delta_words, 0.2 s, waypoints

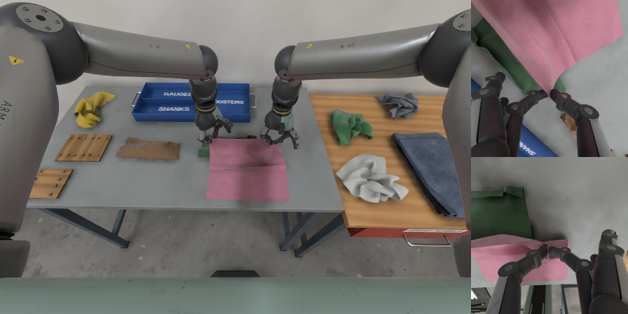R 141 565 472, 0 100 0, 100 0 0, 0, tips 0 -11 143, 23 88 141, 0 5 144, -23 78 145. L -90 566 483, 0 100 -1, -62 -1 -79, 0, tips 0 9 144, 23 -77 146, 0 -7 146, -23 -78 145. Base. Head 0 54. Camera 665, 0 82 58, 100 0 0

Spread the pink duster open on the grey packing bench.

R near 9t500512495i500502499m500484492r500500500 L near 9t500488495i500500499m500521489r500500500 B500500500 E499500
